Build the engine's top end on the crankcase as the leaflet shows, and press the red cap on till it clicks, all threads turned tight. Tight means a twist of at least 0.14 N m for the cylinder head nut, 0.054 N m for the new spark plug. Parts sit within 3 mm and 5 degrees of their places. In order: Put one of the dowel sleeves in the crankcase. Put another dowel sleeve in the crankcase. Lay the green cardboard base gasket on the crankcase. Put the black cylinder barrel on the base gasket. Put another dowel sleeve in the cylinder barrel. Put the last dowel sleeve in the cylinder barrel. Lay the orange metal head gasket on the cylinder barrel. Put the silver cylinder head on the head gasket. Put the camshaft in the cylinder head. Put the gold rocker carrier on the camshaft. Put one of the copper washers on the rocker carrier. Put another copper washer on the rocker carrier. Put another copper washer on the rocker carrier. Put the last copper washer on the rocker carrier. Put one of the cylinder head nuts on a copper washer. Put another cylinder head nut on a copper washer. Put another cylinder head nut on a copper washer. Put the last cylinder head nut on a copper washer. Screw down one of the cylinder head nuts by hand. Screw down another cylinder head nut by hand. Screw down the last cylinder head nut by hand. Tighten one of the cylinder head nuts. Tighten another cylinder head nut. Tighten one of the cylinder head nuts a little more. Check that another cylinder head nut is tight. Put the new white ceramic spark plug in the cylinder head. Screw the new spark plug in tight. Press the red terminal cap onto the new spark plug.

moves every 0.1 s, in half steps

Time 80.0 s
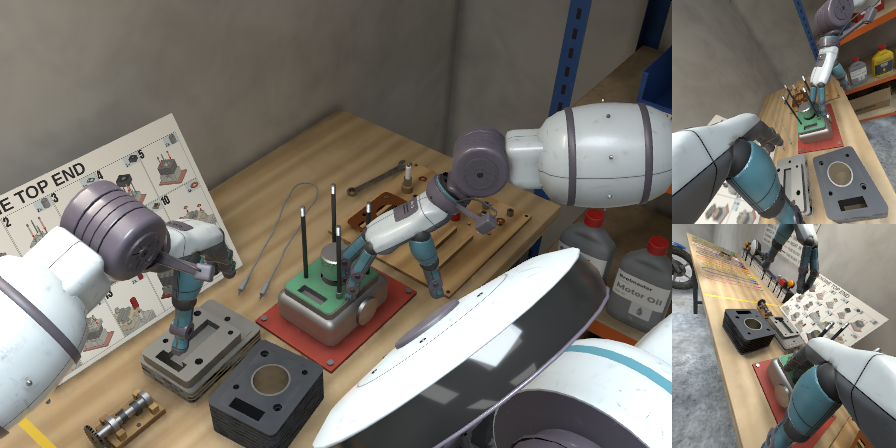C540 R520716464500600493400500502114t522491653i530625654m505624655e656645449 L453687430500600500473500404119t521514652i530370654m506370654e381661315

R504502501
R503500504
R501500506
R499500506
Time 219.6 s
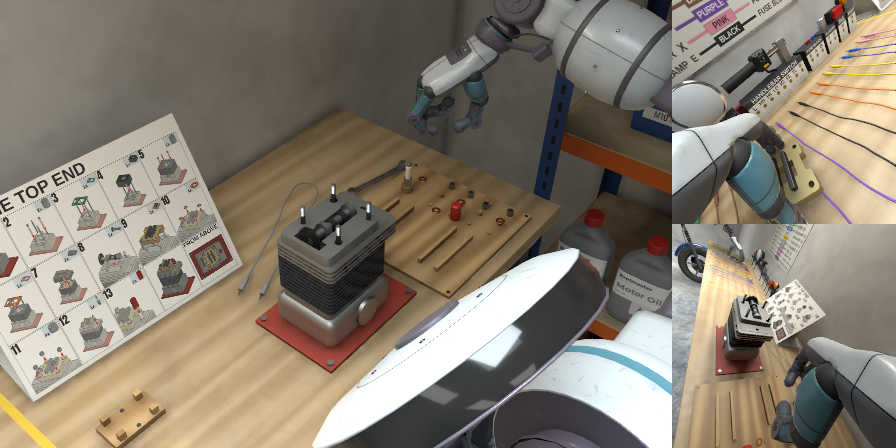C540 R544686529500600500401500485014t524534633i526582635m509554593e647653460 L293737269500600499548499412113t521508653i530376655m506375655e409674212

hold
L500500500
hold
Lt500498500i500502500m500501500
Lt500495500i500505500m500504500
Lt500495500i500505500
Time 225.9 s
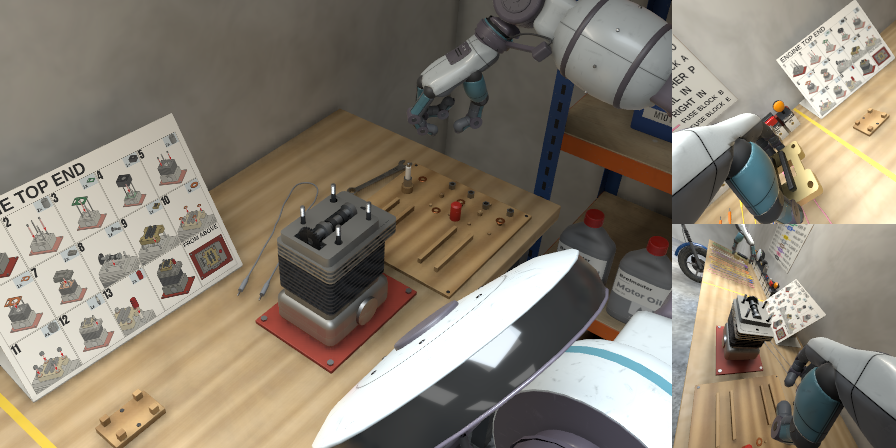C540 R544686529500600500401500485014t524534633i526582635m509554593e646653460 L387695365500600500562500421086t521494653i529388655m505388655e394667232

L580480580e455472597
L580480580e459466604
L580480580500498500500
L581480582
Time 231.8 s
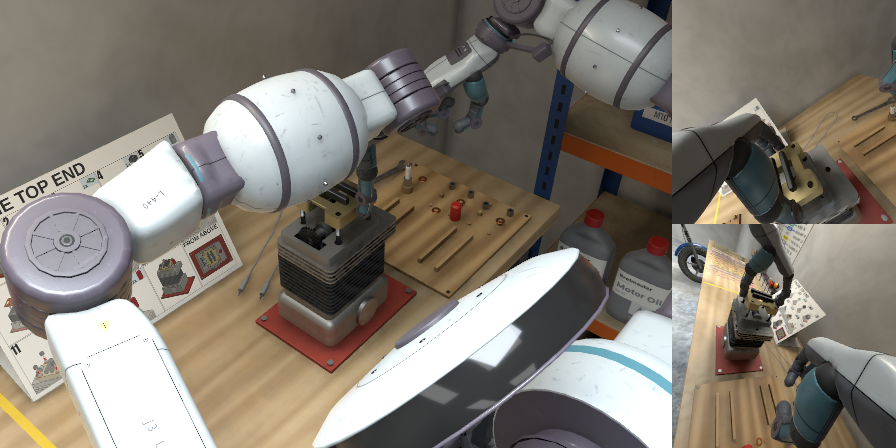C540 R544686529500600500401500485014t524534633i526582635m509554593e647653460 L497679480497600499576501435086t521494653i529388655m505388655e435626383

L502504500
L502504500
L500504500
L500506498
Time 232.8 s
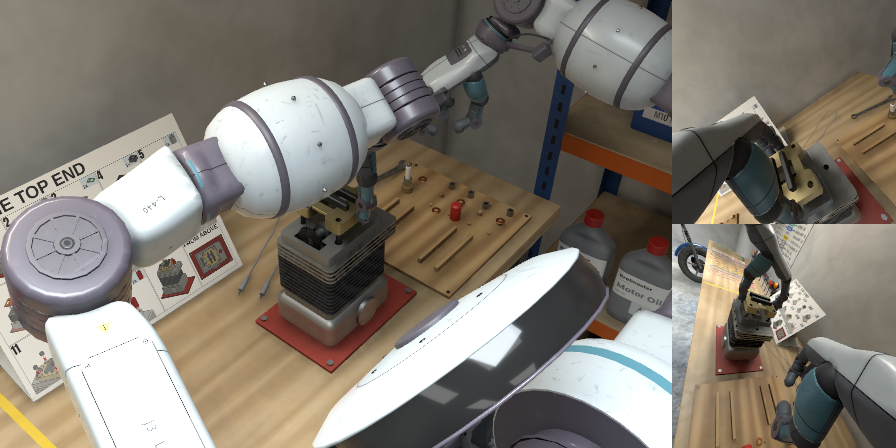C540 R544686529500600500401500485014t524534633i526582635m509554593e647653460 L497681480497600499576501435086t521494653i529388655m505388655e435627383

L500524500
L500520500
hold
hold
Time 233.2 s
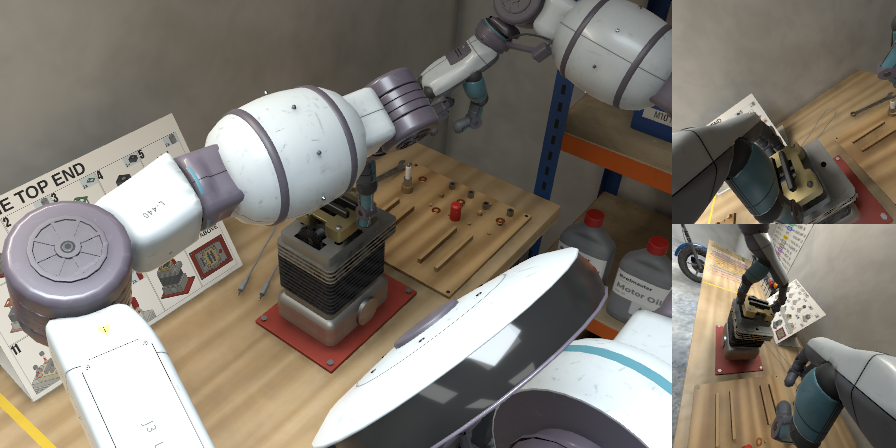C540 R544686529500600500401500485014t524534633i526582635m509554593e647653460 L497685480497600499576501435086t521494653i529388655m505388655e434629384

hold
hold
hold
L498498498
hold
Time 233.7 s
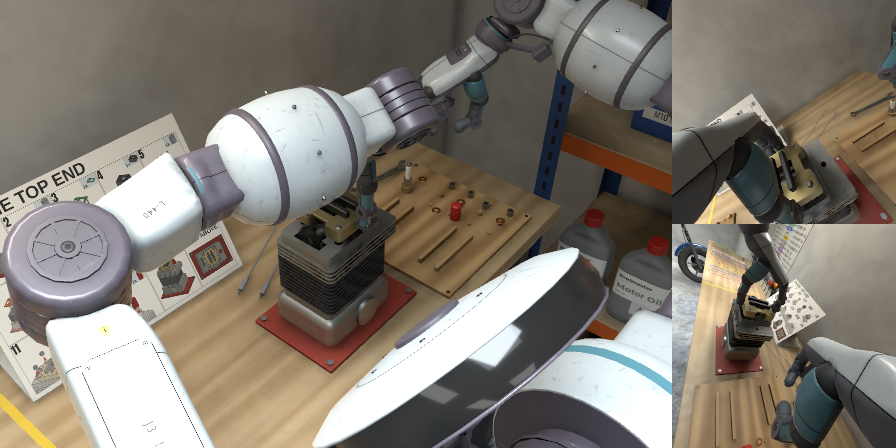C540 R544686529500600500401500485014t524534633i526582635m509554593e647653460 L497685480497600499576501435086t521494653i529388655m505388655e434629384

L500498498
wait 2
L500498500
L500502500
L500506500
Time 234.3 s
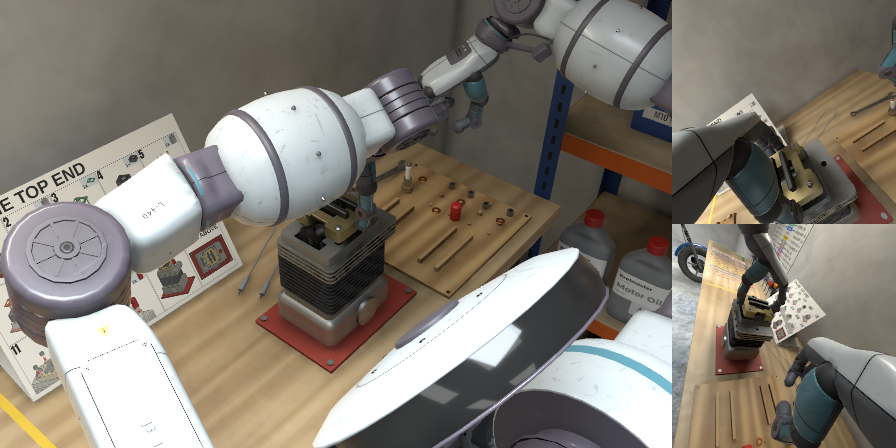C540 R544686529500600500401500485014t524534633i526582635m509554593e647653460 L497685480497600499576501435086t521494653i529388655m505388655e434630384

L500510500e500500500
L500510500e500500500
L500508500
L500508500
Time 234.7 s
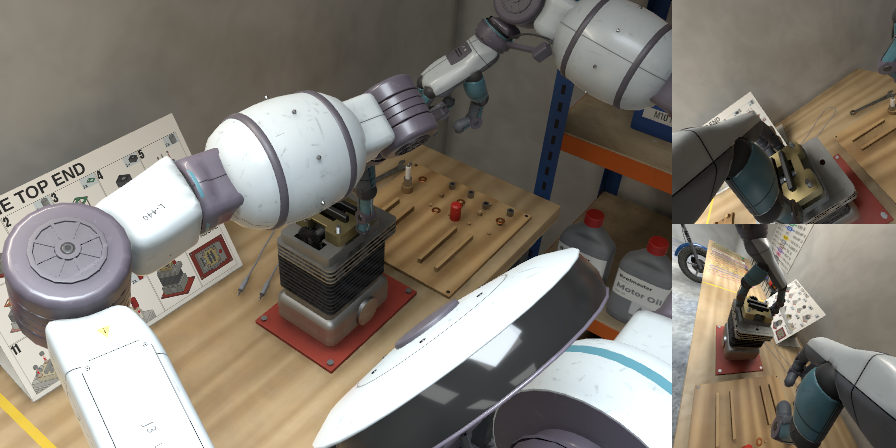C540 R544686529500600500401500485014t524534633i526582635m509554593e647653460 L497687480497600498576501435086t521494653i529388655m505388655e434630384

L500498500
hold
L500498500
hold
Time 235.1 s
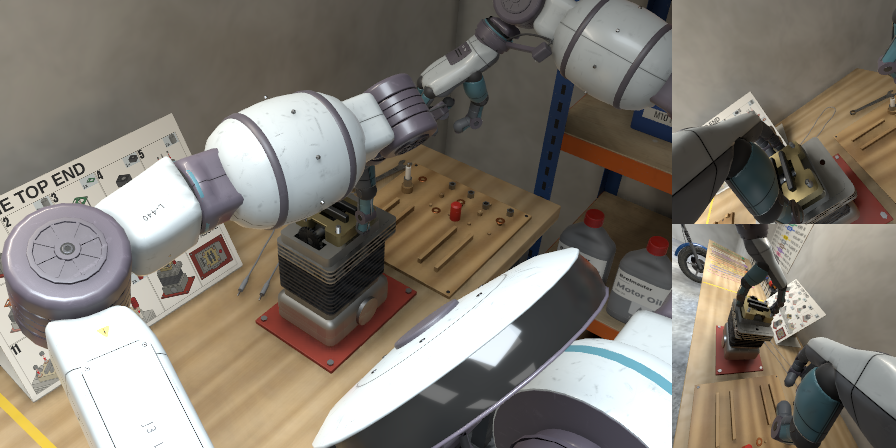C540 R544686529500600500401500485014t524534633i526582635m509554593e647653460 L497687480497600498576501435086t521494653i529388655m505388655e434630384

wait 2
L500500500t501479500i500513501m500507500
Lt500495500i500503500m500502500
Lt500501500i500499500m500499500
hold
Lt500501500i500499500m500499500
Lm500499500
Lt500503500i500497500m500496500
Lt500508500i500492500m500493500
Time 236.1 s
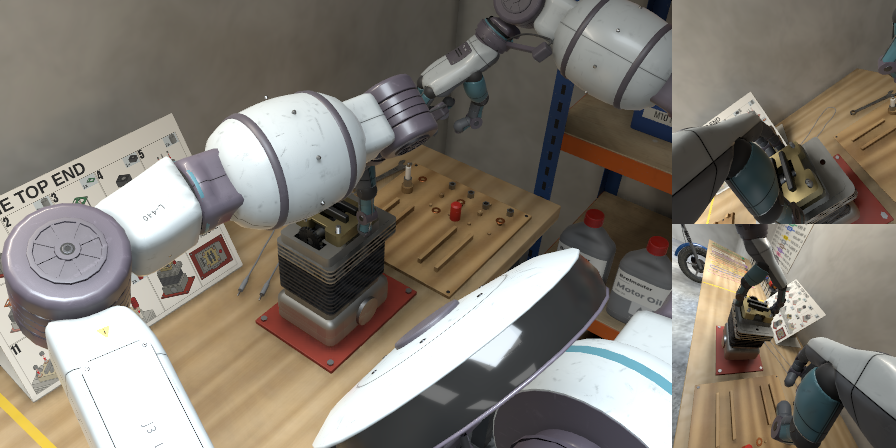C540 R544686529500600500401500485014t524534633i526582635m509554593e647653460 L497687480497600499576501435094t521499653i529384655m505384655e434630384

Lt500510500i500491500m500492500
Lt500506500i500495500m500495500
hold
Li500501500
Lm501500500
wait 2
R502512510500510500500 L500474500
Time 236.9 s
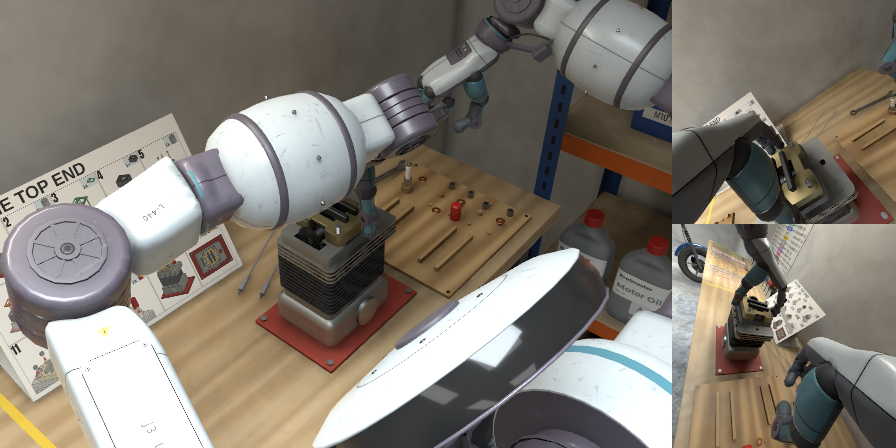C540 R544686529500600500401500485014t524534633i526582635m509554593e647653460 L497687480497600499576501435108t521506653i530378655m506378655e434630384

R501524520500520500500 L497448496500502500500
R503536530500530500500 L485444482500512500500
R502542534500538500500 L470462464500522500500e450484454
R500546538500540500500 L453484451502530498500e423500438
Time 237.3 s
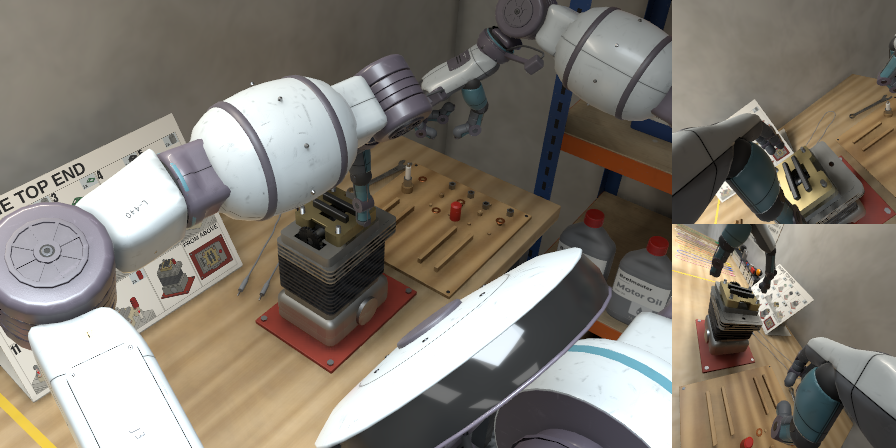C540 R545693534500600500400500504014t524534633i526582635m509554593e648658459 L495678476497600499570502429108t521506653i530378655m506378655e430627379

R498546539502540500500 L446502444502534498500e411514430
R500544538502542500500 L443512440500538498500e408524424
R502546538502542500500 L444512442500538498500
R503546540502540500500 L446512442500538498500
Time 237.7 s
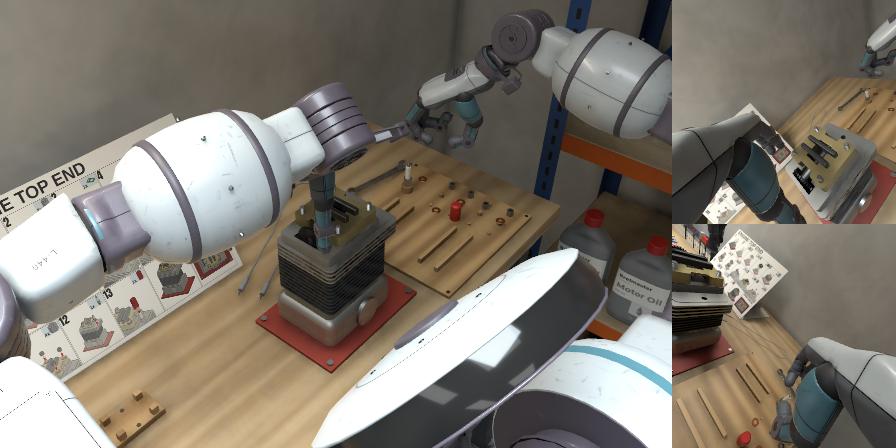C540 R545702542501600500406501533014t524534633i526582635m509554593e649663459 L483679464498600500550502413108t521506653i530378655m506378655e411631363

R501548540502540500500 L444512442498538498500
R500546538502542500500 L443514440498538498500e427540413
R500546538502542500500 L443512440500538498500e432542410
R500546538502540500500 L445512440500538498500e439546411
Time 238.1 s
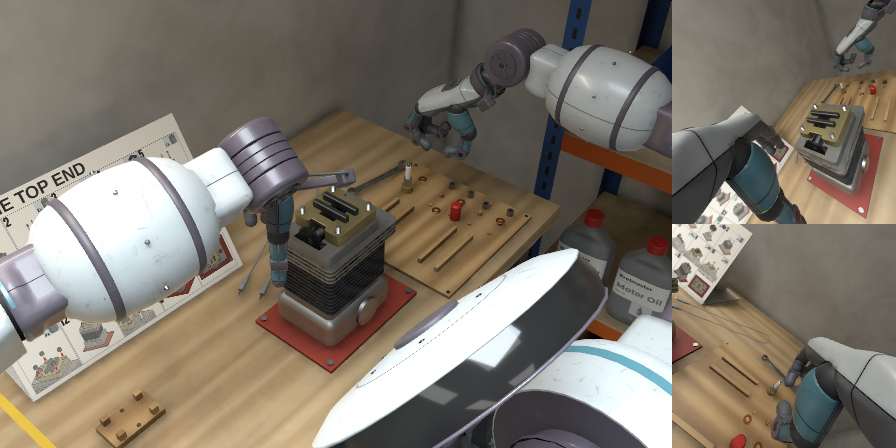C540 R545712550501600499419501559014t524534633i526582635m509554593e649663459 L472682452498600501524501403108t521506653i530378655m506378655e396639345

R500546538502540500500 L446512442498538498500e445546412
R501548540502540500500 L444512442498536498500e451546411
R501548540502540500500 L444514442498536498500e457544410
R500548538502542500500 L444514442498538498500
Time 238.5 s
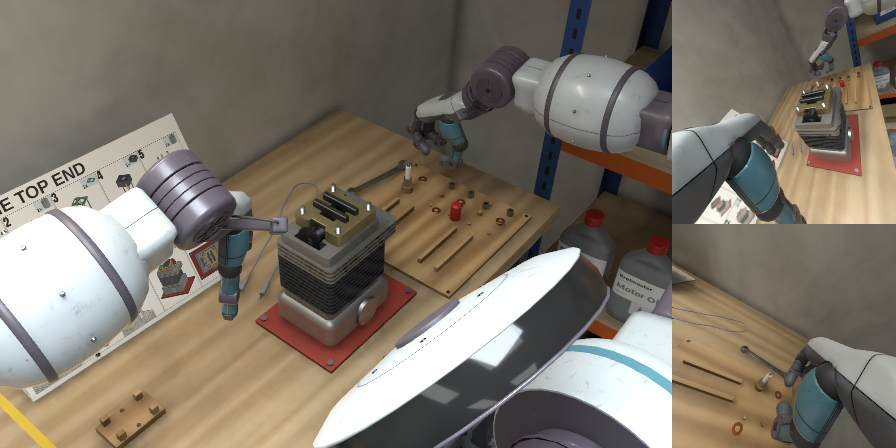C540 R546722558501600499439501579014t524534633i526582635m509554593e645655461 L461684440499600501497501400108t521506653i530378655m506378655e386648327

R498546539502542500500 L446512446498536498500
R498548539502540500500 L456508455500530498500
R498548539502538500500 L468506467500522498500
R501540532502534498500 L483504483498512498500
